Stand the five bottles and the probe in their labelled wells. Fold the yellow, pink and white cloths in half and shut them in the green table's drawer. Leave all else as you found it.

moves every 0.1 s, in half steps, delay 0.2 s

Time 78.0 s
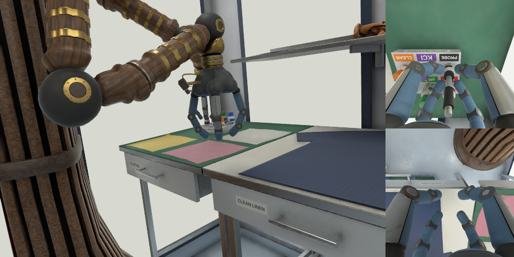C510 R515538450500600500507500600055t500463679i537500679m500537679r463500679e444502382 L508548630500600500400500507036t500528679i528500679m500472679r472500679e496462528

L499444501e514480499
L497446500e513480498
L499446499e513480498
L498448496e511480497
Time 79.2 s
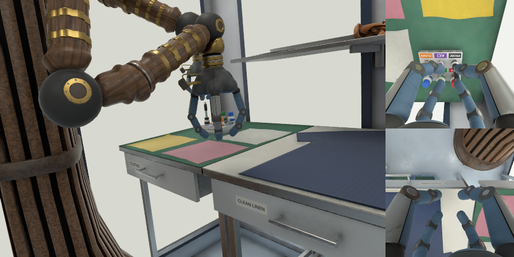C510 R515538450500600500507500600055t500463679i537500679m500537679r463500679e444502382 L505523617501600501400501508036t500528679i528500679m500472679r472500679e498455511

L512522434509512481500e463512416
L517526434512516478500i501500500m500498500e456512413
L520528434513516477500e447516413
L522528433513516477500t500501500i501500500r499500500e440516415
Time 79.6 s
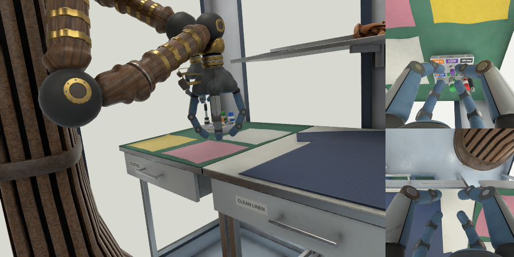C510 R515538450500600500507500600055t500463679i537500679m500537679r463500679e444502382 L507527603513599507402512516037t500529679i528500679m500472679r472500679e489458492

L522528435513516477500e436514419
L522530435513516477500e431514425
L522530435515516475500e425514428
L520528437513516474500t500501500i501500500m500499500r498500500e422514434
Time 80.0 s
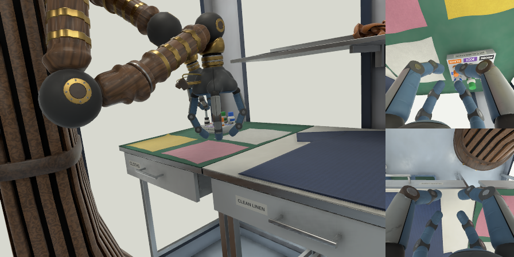C510 R515538450500600500507500600055t500463679i537500679m500537679r463500679e444502382 L513533589531594515408526529039t500530679i529500679m500471679r471500679e475462474

L518524443512514478500e429512448
L514522453511512483500e438510458
L510518466507508487500
L505510480503506491500
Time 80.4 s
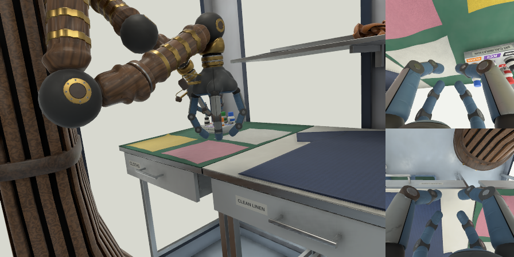C510 R515538450500600500507500600055t500463679i537500679m500537679r463500679e444502382 L519539576549585519418537543041t500530679i530500679m500470679r469500678e459464461

L503504491501504496500
L499500499
hold
hold
